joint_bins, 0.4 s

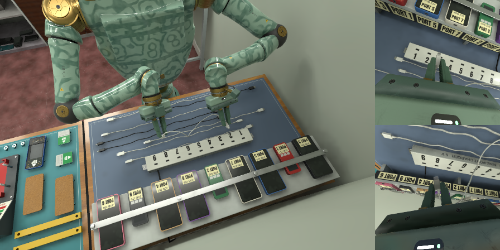R joints 56 22 -84 126 60 -132 112, 410 -47 153, 67 0 -75, -29 92 -27, 15. L joints 56 52 -79 132 55 -106 -62, 435 210 147, 62 7 -78, 11 -99 0, 11. Torso joints 389. Base. Camera 755 -42 832, -45 13 -88, 29 96 -1

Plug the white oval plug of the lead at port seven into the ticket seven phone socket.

115 110 125 102 81 145 163 1 130 116 125 104 112 157 100 1 128 128 128 128
